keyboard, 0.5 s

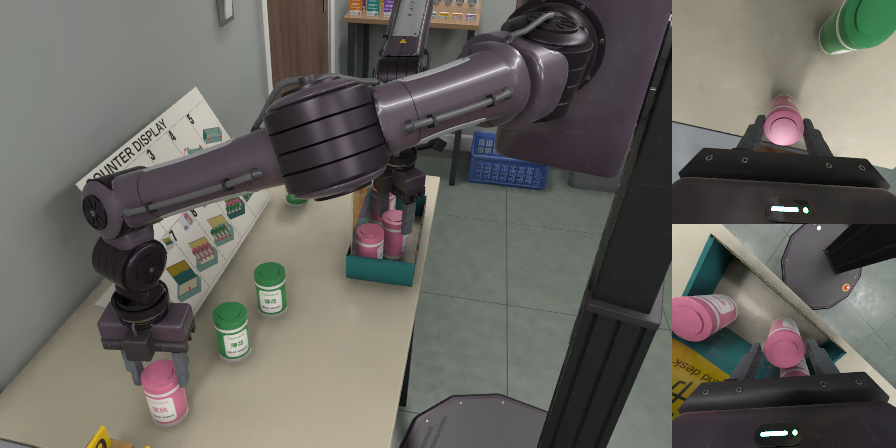R 113 626 930, 1 100 0, 53 0 -85, 65. L -249 631 543, 0 100 0, 100 0 -6, 53. Base. Camera 712, 0 57 82, 100 0 0

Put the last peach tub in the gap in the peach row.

R> a2 w1 L> x6
